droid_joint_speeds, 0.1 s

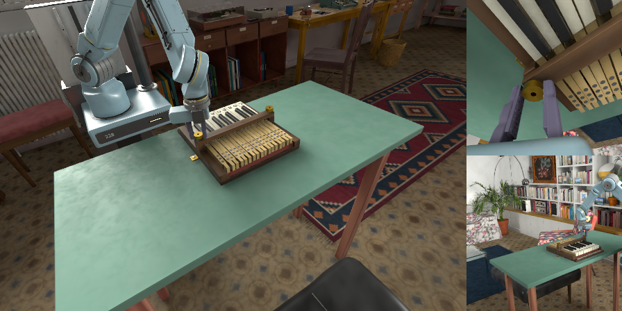R joints -41 40 -27 104 12 50 12, 531 192 92, -1 0 -100, 42 91 0, 25. Torso joints 519. Base. Camera 1094 -16 479, -68 37 -63, 52 85 -8

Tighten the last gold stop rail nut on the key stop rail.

[-0.34, 0.19, -0.60, -0.03, 0.48, 0.25, 1.60, 0.75, 0.000, 0.000, 0.000, 0.00]
